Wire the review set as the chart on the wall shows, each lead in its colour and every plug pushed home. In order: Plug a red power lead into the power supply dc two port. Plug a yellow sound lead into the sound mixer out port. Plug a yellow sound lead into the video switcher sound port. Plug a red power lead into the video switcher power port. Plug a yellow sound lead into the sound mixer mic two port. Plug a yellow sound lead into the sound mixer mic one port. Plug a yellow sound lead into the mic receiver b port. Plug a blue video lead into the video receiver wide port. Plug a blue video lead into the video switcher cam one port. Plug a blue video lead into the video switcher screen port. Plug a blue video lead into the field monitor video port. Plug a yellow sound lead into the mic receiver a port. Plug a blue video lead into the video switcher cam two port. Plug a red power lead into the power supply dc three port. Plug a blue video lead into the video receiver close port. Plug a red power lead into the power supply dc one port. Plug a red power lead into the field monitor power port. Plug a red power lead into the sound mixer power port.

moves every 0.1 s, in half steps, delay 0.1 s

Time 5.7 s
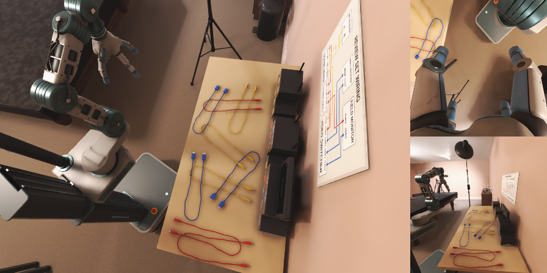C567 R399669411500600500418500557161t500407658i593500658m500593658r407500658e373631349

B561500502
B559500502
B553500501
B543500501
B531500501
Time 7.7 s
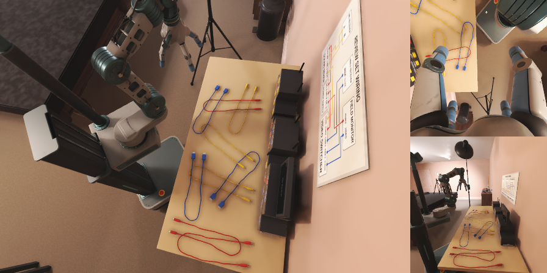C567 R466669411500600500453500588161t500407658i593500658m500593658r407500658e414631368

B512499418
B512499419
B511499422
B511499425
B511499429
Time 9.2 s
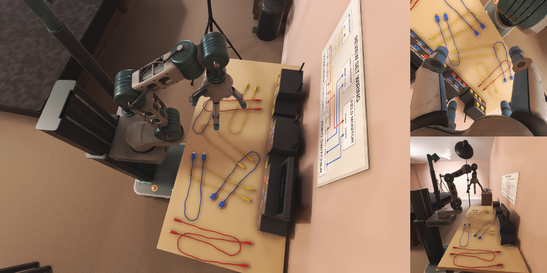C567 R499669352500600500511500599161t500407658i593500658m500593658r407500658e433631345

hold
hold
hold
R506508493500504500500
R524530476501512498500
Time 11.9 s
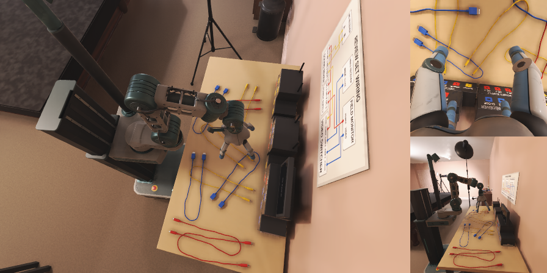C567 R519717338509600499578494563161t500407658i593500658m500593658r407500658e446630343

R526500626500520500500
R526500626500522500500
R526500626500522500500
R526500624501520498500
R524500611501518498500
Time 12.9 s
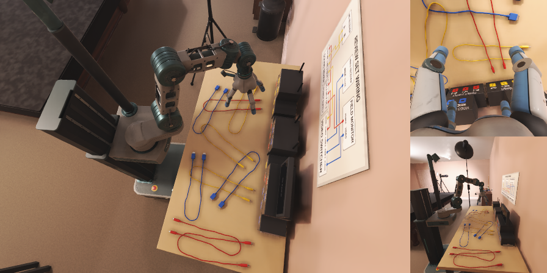C567 R530717390508600495593494536161t500407658i593500658m500593658r407500658e460633368

hold
hold
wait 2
R501500498
hold
R501500498
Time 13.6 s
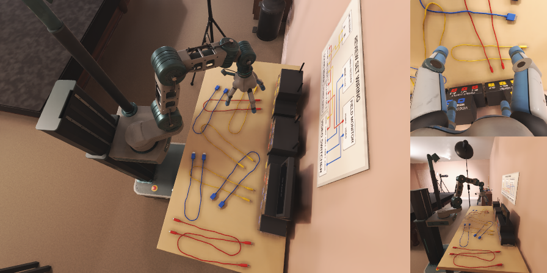C567 R530717390508600496593494537161t500407658i593500658m500593658r407500658e460633368

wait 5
Rt500506500i500500499m500500499r500500499
Rt500525506i483500505m500483505r517500505
Rt500530506
Rt500531504i483500505m500483505r517500505
Rt500521500i485500503m500483503r517500503
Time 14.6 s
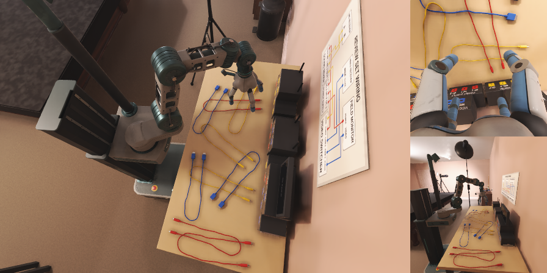C567 R530717390508600496593494537121t500438664i578500662m500578662r422500662e460633367

Rt500515498i488500502m500484503r517500503
Rt500511497i491500501m500487502r518500502
Rt500510496i494500500m500490500r518500501
Rt500508496i495500499r518500500
Rt500505497i495500499m500496499r517500499
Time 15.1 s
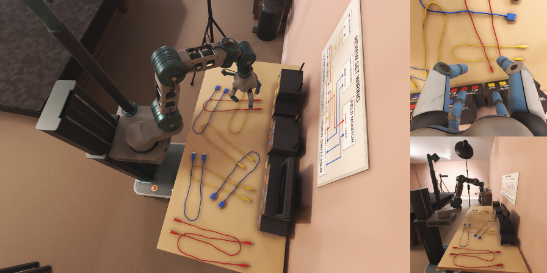C567 R530717390508600496593494537081t500459659i564500664m500559664r449500665e460633367

Ri495500499m500495499r517500498
Ri494500499m500495499r517500497
R500500500500502500500i494500499m500495499r517500496
R504504501502510501500i494500498m500495498r517500495
R506512502502518501500i495500498m500495498r516500494
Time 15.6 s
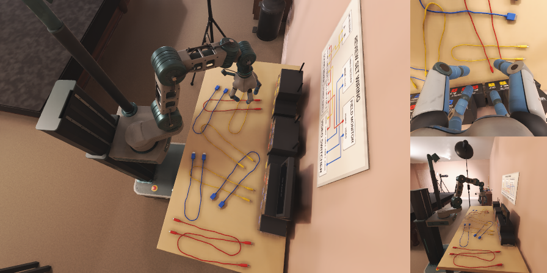C567 R530717390508600496594494534072t500461657i555500662m500552663r474500661e461633368

R511520505504532501500i495500498m500495498r516500493
R514528508504546501500i494500498m500494498r515500493
R519536508504562501500i494500498m500494498r515500492
R522544509506572500500i494500498m500494498r514500491
R524546509506576500500i495500498m500495498r514500491
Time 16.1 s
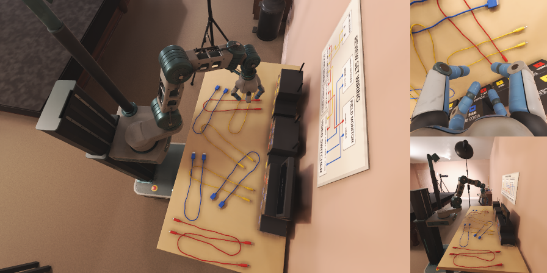C567 R535725392505600496599494488063t500461657i547500659m500543660r497500650e467636372

R524546511506578502500m500496498
R524546511506578502500r506500496
R524546511506578500500
R524546511504578501500
R524544511504578501500
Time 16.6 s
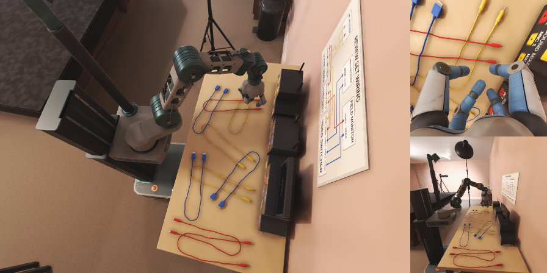C567 R541738395501600498567498426059t500461657i544500658m500539658r507500643e477643377

R526544512504578501500
R524542509504576501500
R521540508502568501500
R517534507502556501500
R510524507502540501500
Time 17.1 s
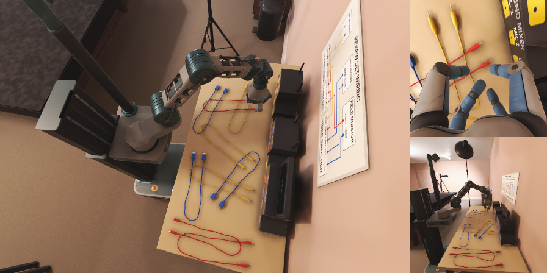C567 R547748398499600500509500400059t500461657i544500657m500539658r507500643e485651380

R508516502500526500500
R504508501500512500500
hold
R500500500
hold
Rt500511500i502500500m500491500
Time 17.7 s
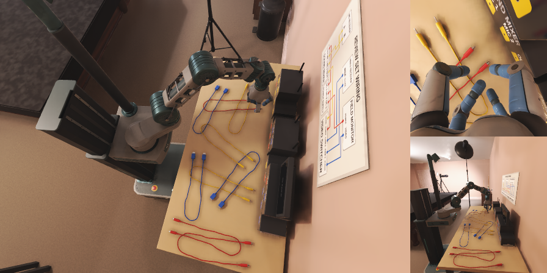C567 R548751398499600500497500400059t500461657i544500657m500539658r507500643e487653380

Rt500509503m500494502
Rt500510503m500494502
Rt500513500m500493501
Rt500514498m500493501
Rm500492500
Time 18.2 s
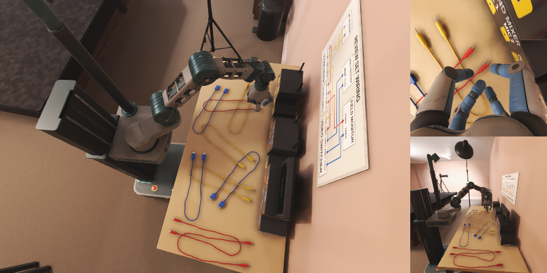C567 R548751398499600500497500400033t500478659i545500658m500530659r507500643e487653380

Rm500490499
Rm500489498
Rm500492498
hold
hold
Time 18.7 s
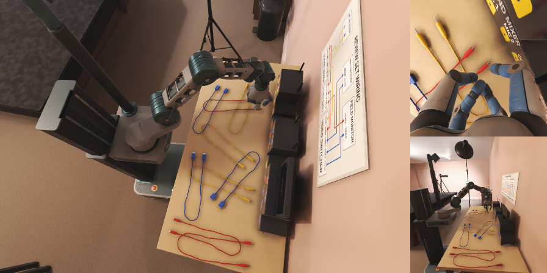C567 R548751398499600500497500400014t500484658i545500658m500517658r507500643e487653380

R498514499
R496530499500498500500
R496538499
R498536501501498498500
R498530501
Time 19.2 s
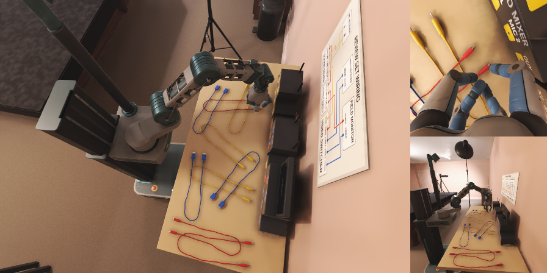C567 R547757398499600500498500400013t500484658i545500658m500516658r507500643e488655381

R498522499
R501514498
R502510499
R502506501
R502506501
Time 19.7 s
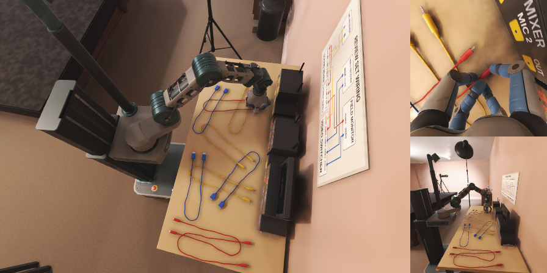C567 R547761398499600500499500400013t500484658i545500657m500516658r507500643e490657381

hold
Ri499500500
hold
hold
Ri498500501
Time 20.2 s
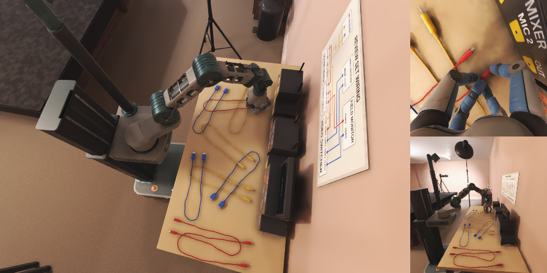C567 R547762398500600500499500400013t500484658i546500657m500516658r507500643e490657381

Rt500506499m500495499
Ri497500500
Rt500505500m500495499
Rt500503500i498500499m500495499
Rt500504500m500495499
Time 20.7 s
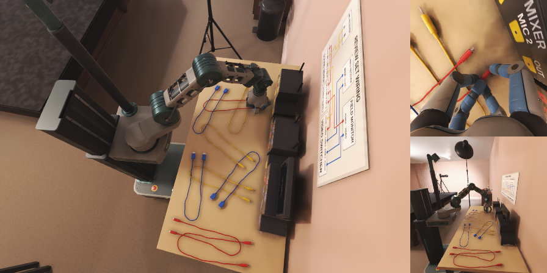C567 R547762398500600500499500400004t500489658i545500658m500512657r507500643e490657381

Rt500505499i500500499m500494498
hold
hold
hold
hold
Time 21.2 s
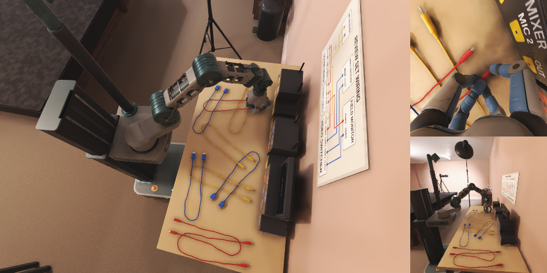C567 R547762398500600500499500400003t500490659i545500657m500512658r507500643e490657381

hold
R500496500
R500490500
R500476500t500500498i500500501m500492496
R500466500t500497499
